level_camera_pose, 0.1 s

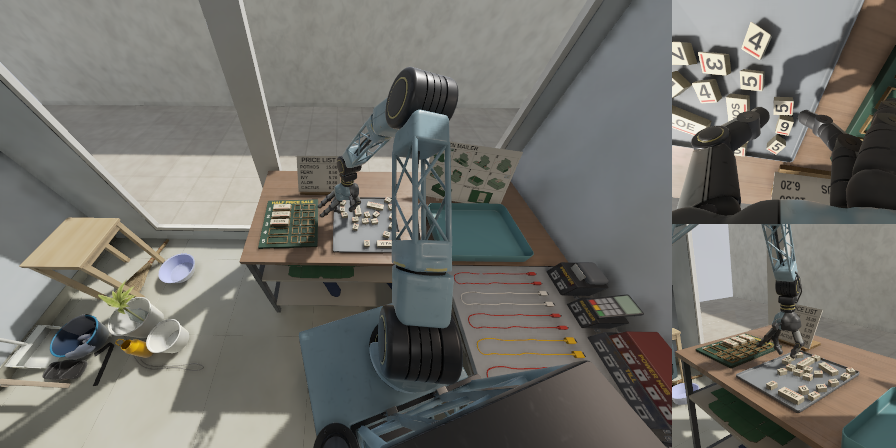R 46 848 774, -3 100 0, -98 -3 -19, 39, tips 0 -32 176, 30 122 159, 0 30 178, -30 124 157. Camera 908, 0 78 62, 100 0 0
R511712443497600500402497481039t500500500i500500500m500500500r500500500

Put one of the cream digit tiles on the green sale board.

R511712444497600500402497481039i500503497m500499500r500499500
